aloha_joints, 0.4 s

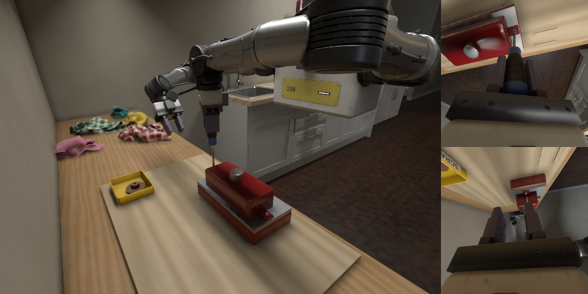R joints 69 71 -78 113 115 -59 -57, 451 -269 175, 2 66 -75, -100 3 0, 34. L joints 99 8 -96 101 98 -83 -114, 427 -71 231, 0 0 -100, -45 -89 0, 29. Torso joints 385. Base. Camera 761 436 427, -53 -75 -40, -80 59 -3
[1.729, 0.135, -1.684, 1.768, 1.711, -1.452, -1.994, 0.31, 1.202, 1.232, -1.354, 1.970, 2.004, -1.032, -0.995, 0.36, 0.385, 0.000, 0.000, 0.000]

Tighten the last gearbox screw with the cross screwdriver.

[1.759, 0.136, -1.700, 1.768, 1.737, -1.433, -1.390, 0.00, 1.199, 1.232, -1.355, 1.969, 2.003, -1.030, -0.997, 0.36, 0.386, 0.000, 0.000, 0.000]
